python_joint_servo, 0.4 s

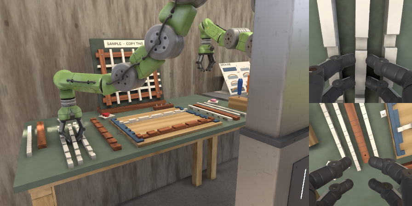R joints 15 10 82 23 118 151 29, 555 -323 1105, 0 0 -100, 29 96 0, 23, tips 18 -20 146, 18 19 147, -18 19 147, -18 -19 147. L joints 36 26 15 52 143 112 15, 502 499 859, 0 0 -100, 4 100 0, 10, tips 18 13 145, 18 -13 146, -18 -13 145, -18 13 145. Torso joints 807. Base. Camera -398 591 1210, 85 -48 -24, -50 -87 -3
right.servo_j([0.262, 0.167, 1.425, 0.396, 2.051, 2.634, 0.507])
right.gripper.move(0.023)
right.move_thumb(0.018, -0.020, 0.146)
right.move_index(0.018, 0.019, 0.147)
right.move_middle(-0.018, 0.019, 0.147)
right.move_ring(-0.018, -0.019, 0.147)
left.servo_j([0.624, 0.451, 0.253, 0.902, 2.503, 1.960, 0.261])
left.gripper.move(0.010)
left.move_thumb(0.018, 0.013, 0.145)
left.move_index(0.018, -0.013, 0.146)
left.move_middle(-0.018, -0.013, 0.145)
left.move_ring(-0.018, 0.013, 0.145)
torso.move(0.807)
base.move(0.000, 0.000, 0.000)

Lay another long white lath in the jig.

right.servo_j([0.262, 0.166, 1.426, 0.396, 2.051, 2.635, 0.507])
right.move_thumb(0.018, -0.020, 0.147)
left.servo_j([0.615, 0.388, 0.351, 0.971, 2.420, 2.112, 0.179])
left.gripper.move(0.000)
left.move_thumb(0.018, -0.008, 0.134)
left.move_index(0.018, 0.018, 0.128)
left.move_middle(-0.018, 0.018, 0.127)
left.move_ring(-0.018, -0.018, 0.127)
